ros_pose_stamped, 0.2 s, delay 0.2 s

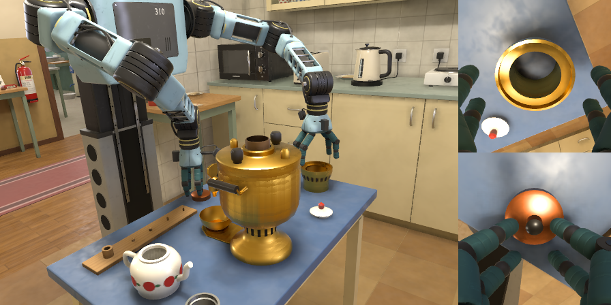R 187 43 32, 0 0 -100, 65 -76 0, 28, tips 19 -22 131, 19 22 131, -19 22 131, -19 -22 131. L 457 306 103, 0 1 -100, 50 87 0, 104, tips 19 60 131, 19 -60 131, -19 -60 131, -19 60 131. Base. Camera 910 -620 476, -62 72 -33, 77 64 -6
right_pose: {position: {x: 0.1869, y: 0.0426, z: 0.0315}, orientation: {x: 0.939, y: 0.344, z: 0.002, w: 0.001}}
right_gripper: {position: 0.0283}
right_thumb: {thumb_x: 0.0185, thumb_y: -0.0223, thumb_z: 0.1314}
right_index: {index_x: 0.0186, index_y: 0.0222, index_z: 0.1311}
right_middle: {middle_x: -0.0186, middle_y: 0.0215, middle_z: 0.1311}
right_ring: {ring_x: -0.0186, ring_y: -0.0220, ring_z: 0.1311}
left_pose: {position: {x: 0.4568, y: 0.3059, z: 0.1034}, orientation: {x: -0.257, y: -0.966, z: -0.002, w: 0.002}}
left_gripper: {position: 0.1043}
left_thumb: {thumb_x: 0.0190, thumb_y: 0.0604, thumb_z: 0.1308}
left_index: {index_x: 0.0186, index_y: -0.0601, index_z: 0.1312}
left_middle: {middle_x: -0.0186, middle_y: -0.0603, middle_z: 0.1311}
left_ring: {ring_x: -0.0186, ring_y: 0.0597, ring_z: 0.1312}
base: {forward: 0.0000, left: 0.0000, turn_left: 0.000}

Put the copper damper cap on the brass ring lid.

right_pose: {position: {x: 0.1870, y: 0.0426, z: 0.0315}, orientation: {x: 0.939, y: 0.344, z: 0.002, w: 0.001}}
right_gripper: {position: 0.0118}
right_thumb: {thumb_x: 0.0185, thumb_y: -0.0140, thumb_z: 0.1303}
right_index: {index_x: 0.0186, index_y: 0.0132, index_z: 0.1296}
right_middle: {middle_x: -0.0186, middle_y: 0.0126, middle_z: 0.1296}
right_ring: {ring_x: -0.0186, ring_y: -0.0130, ring_z: 0.1296}
left_pose: {position: {x: 0.4568, y: 0.3060, z: 0.1033}, orientation: {x: -0.257, y: -0.966, z: -0.002, w: 0.002}}
left_gripper: {position: 0.1045}
left_thumb: {thumb_x: 0.0190, thumb_y: 0.0606, thumb_z: 0.1308}
left_index: {index_x: 0.0186, index_y: -0.0602, index_z: 0.1307}
left_middle: {middle_x: -0.0186, middle_y: -0.0601, middle_z: 0.1305}
left_ring: {ring_x: -0.0186, ring_y: 0.0607, ring_z: 0.1306}
base: {forward: 0.0000, left: 0.0001, turn_left: 0.000}
